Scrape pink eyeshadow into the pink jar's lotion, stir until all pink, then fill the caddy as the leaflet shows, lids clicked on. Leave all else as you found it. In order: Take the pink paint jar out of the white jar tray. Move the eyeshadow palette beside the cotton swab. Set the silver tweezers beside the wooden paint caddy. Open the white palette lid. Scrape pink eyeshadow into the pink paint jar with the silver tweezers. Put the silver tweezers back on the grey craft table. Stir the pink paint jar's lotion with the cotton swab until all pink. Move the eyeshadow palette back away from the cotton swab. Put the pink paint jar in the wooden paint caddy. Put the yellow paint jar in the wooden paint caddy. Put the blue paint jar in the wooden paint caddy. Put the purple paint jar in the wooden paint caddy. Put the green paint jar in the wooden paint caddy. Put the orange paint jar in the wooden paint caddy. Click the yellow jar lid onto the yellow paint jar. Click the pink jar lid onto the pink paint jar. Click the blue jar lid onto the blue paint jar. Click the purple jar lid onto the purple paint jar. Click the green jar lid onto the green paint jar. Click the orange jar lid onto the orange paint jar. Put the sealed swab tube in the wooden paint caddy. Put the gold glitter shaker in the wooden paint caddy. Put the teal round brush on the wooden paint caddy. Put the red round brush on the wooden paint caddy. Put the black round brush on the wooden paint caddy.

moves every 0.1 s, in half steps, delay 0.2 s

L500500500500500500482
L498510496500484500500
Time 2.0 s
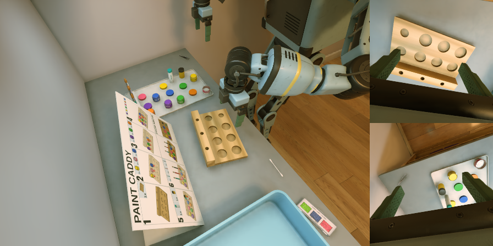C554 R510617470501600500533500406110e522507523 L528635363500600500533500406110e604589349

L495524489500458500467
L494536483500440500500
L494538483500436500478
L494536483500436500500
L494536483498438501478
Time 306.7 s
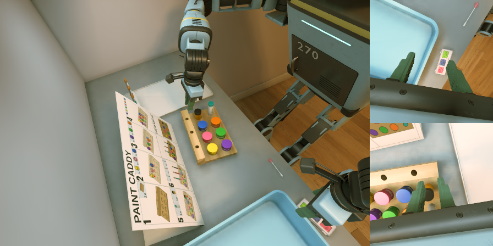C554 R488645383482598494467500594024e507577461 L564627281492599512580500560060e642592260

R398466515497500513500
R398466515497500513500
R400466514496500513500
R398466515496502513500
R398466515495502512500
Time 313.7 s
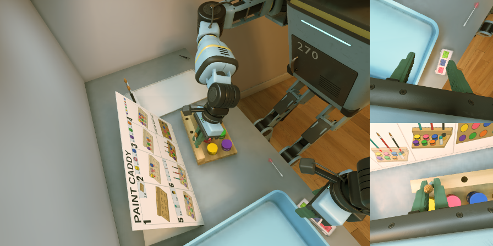C554 R497645339462591487467500594011e514579422 L564627281492599512580500560060e642592260

hold
R501506502500500500513
hold
R500504500
hold
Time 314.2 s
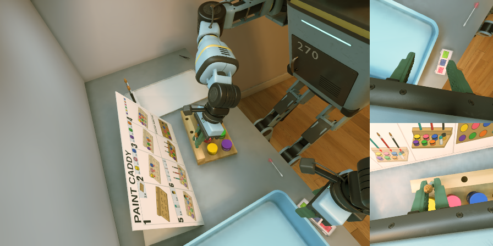C554 R497646339461591487467500594020e514579422 L564627281492599512580500560060e642592260

hold
hold
R500500500
R500490500
R500456500
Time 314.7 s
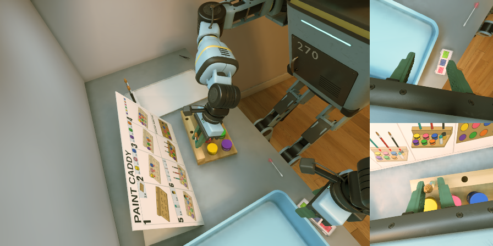C554 R497646339461591487467500594024e514579422 L564627281492599512580500560060e642592260

R500424500
R500412500e499448507
R491420509e497452513
R463438539e487466540
R437458565e479480564
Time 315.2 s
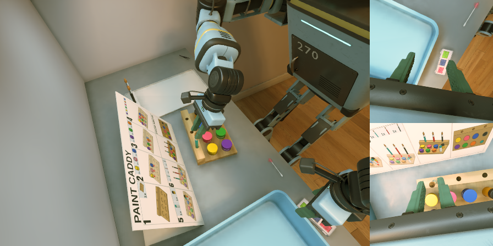C554 R497630339461591486466500594024e514572423 L564627281492599512580500560060e642592260

R422476577499500498500e478492576
R421490580e481496574
R423502579
R422506577
R421510580
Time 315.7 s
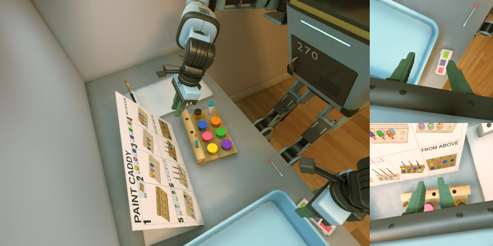C554 R478622358462591486466500594024e509566440 L564627281492599512580500560060e642592260

R421510580
R421510580
R423508579
R423510579
R422510577e501508533
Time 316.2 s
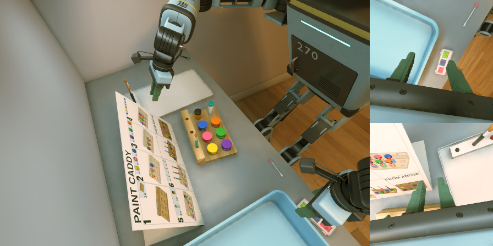C554 R457624379462591486466500594024e507569457 L564627281492599512580500560060e642592260

R421508580e503502528
R423508579
R423508579
R423514579502502499500
R422508577
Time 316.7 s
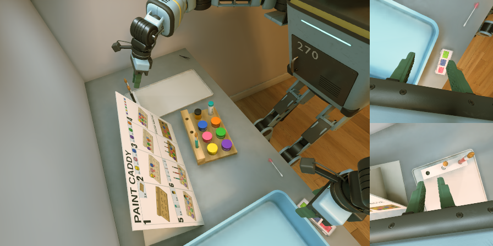C554 R435627401462591486466501594024e508572466 L564627281492599512580500560060e642592260

R434508569
R463504539
R489500510
hold
hold
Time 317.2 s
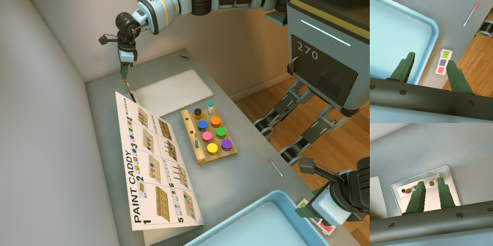C554 R420629416463592486467500594024e507575463 L564627281492599511580500560060e642592260

R501504497
R503512496499498503500
R503534496
R500556500500500500500
R499566498
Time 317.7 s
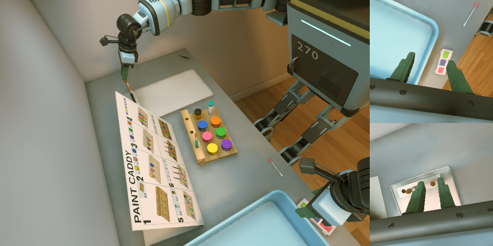C554 R420630416461591486466500594024e507576463 L564627281492599512580500560060e642592260

R499562498
R500548500
R500532500
R500516500
R500506500
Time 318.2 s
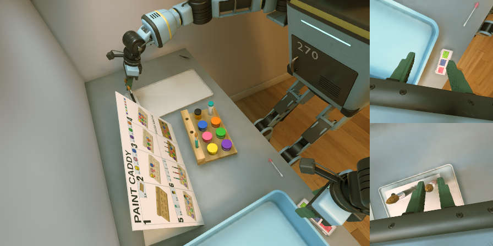C554 R420646416462591486467500594024e507584461 L564627281492599512580500560060e642592260

hold
R500500500500500500484
hold
hold
hold
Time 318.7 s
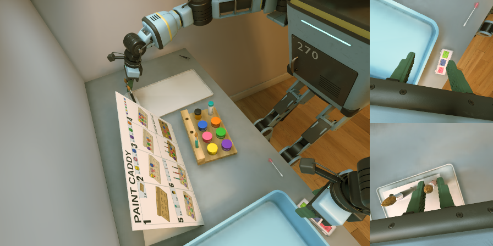C554 R420647416461591486466500594016e507585461 L564627281492599512580500560060e642592260

hold
R500500500500500500496
hold
hold
R500452500
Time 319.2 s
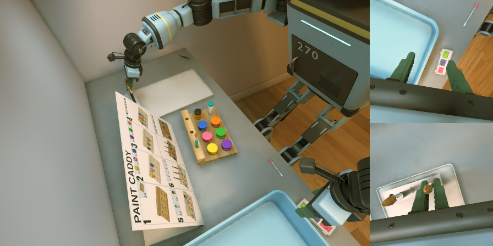C554 R420647416461591486466500594011e507585461 L564627281492599512580500560060e642592260

R506408495
R533412472500496500500
R563448448502494499500
R578472436500492500500
R580484433500492500500e501480515
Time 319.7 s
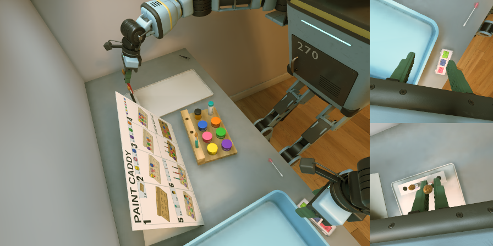C554 R425632412461591486465500594011e507578465 L564627281492599512580500560060e642592260

R581496430499492498500e503482505
R582502427499490498500
R583504429500490500500
R584506431502492499500
R582504432499492498500
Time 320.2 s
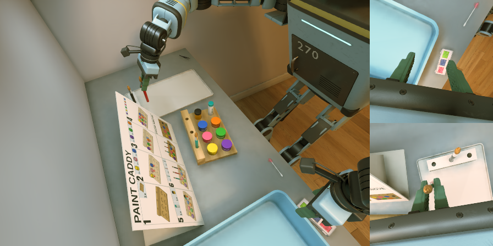C554 R447629393462591483457500590011e508573469 L564627281492599512580500560060e642591260

R581504430499490498500
R581504430500490500500
R583504429500492500500e497490454
R583504429500492500500
R583504429500492500500
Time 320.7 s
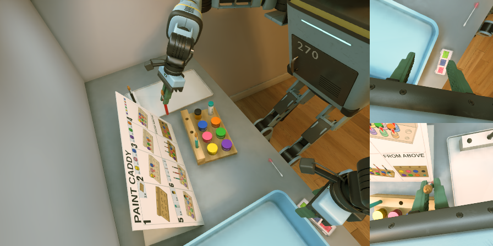C554 R470630374464591480450500587011e507572462 L564627281492599512580500560060e642592260

R582504432499492498500
R578504436499492498500
R547502461500494500500
hold
R500500500
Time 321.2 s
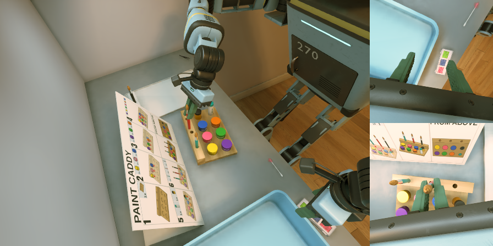C554 R492631356466591477444500583011e507572447 L564627281492599511580500560060e642592260

hold
hold
R500508500
R500516500
R499518498
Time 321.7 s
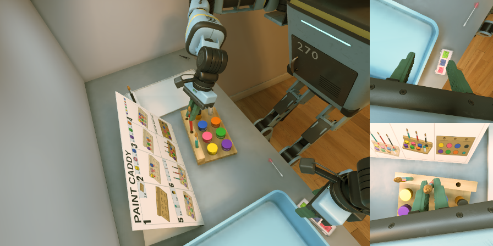C554 R492631356466591477443500582011e508572446 L564627281492599512580500560060e642592260

R499516498
R500516500
R501516502
hold
R498502501
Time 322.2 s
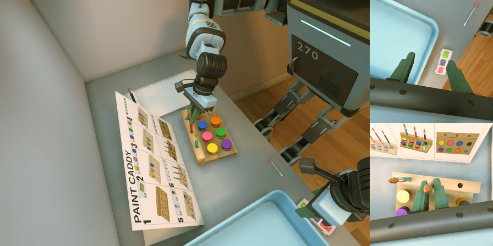C554 R492636356466591477443500582011e508574445 L564627281492599512580500560060e642592260

hold
R500500500
R500504500
R500524500
R500544500e501516493
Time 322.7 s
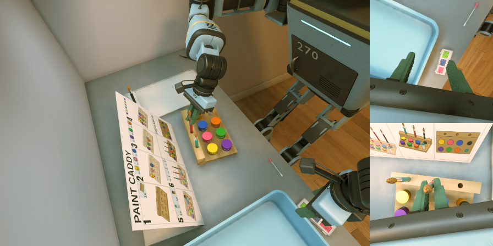C554 R492637356466591477443500582011e508575445 L564627281492599512580500560060e642592260

R500544500
R500528500
R500514500
hold
hold
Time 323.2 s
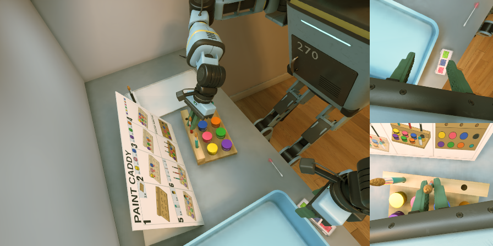C554 R492646356466591477443500582011e508579444 L564627281492599512580500560060e642592260

R500500500500500500513
hold
hold
hold
hold
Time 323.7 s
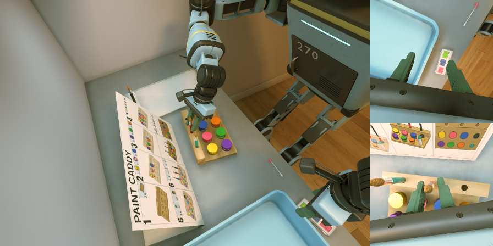C554 R492646356466591477443500582024e508579444 L564627281492599512580500560060e642592260

hold
R500462500
R500424500
R502410499
R496416504
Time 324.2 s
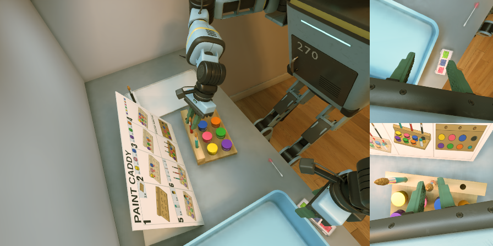C554 R492640356466591477443500582024e508578445 L564627281492599512580499560060e642592260

R465432524
R435452548e498474546
R419474561
R415492563
R412506562
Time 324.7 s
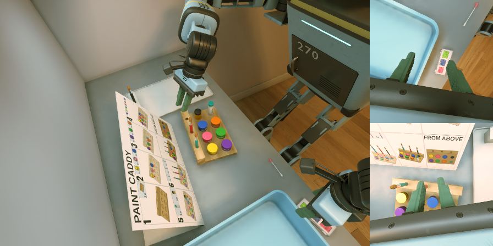C554 R483622363466591477443500582024e507568451 L564627281492599512580500560060e642592260

R412510562
R413512564
R413512564
R413512564
R413512564
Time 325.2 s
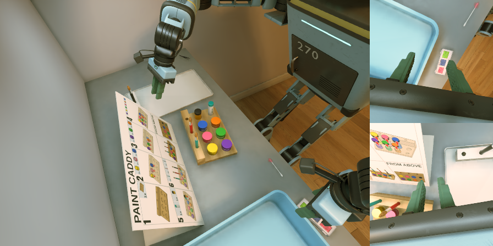C554 R459624380466591477443500582024e507570463 L564627281492599512580500560060e642592260

R413510564
R413512564
R415512563
R421512557502500499500
R453506535
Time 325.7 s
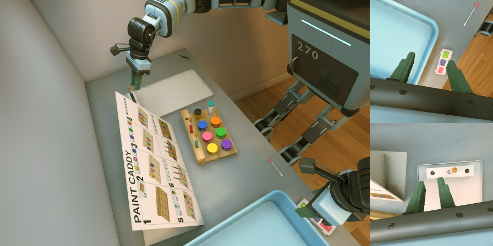C554 R435627397467591476443500582024e507575466 L564627281492599511580500560060e642592260

R485500510
hold
hold
hold
hold
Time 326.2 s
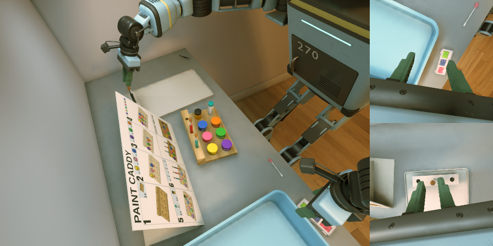C554 R426628403467592477443500582024e507576461 L564627281492599511580500560060e642592260

R497506499
R497516499499502503500
R499536498
R499556503
R498564501
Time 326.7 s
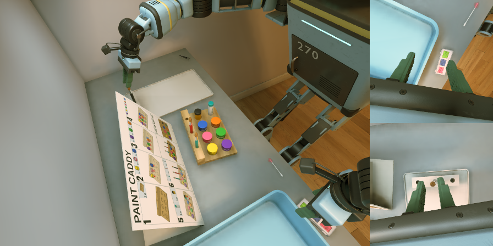C554 R426631403466591477444500583024e507577461 L564627281492599512580500560060e642592260

R500562500
R500550500
R500534500
R500516500
hold
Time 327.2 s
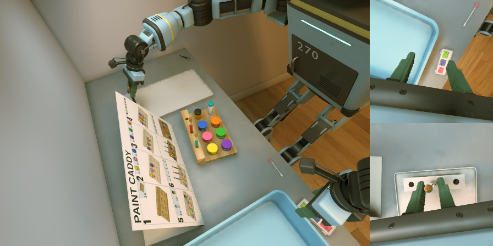C554 R426646404466591477444500583024e507585460 L564627281492599512580500560060e642592260

R500500500
R502500499500500500484
hold
R500500500
hold
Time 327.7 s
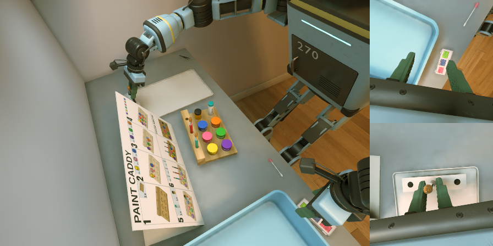C554 R426647403466591477444500583012e508586460 L564627281492599512580500560060e642592260

hold
R500500500500500500496
hold
hold
R500452500e497468508
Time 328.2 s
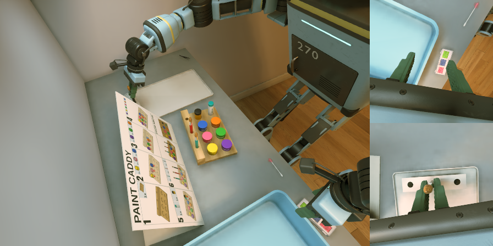C554 R426647403466591477444500583011e508586460 L564627281492599512580500560060e642592260

R507410496500498500500
R539426480500490500500
R574476461499482498500
R590496452499478498500
R592498452500476500500
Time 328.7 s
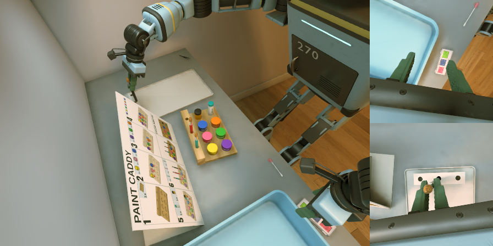C554 R432634400466591475440499580011e507578464 L564627281492599512580500560060e642592260

R595498452502476499500
R594496451501476497500
R594496451499476498500
R594496451500478500500
R594496451500478500500e498490492
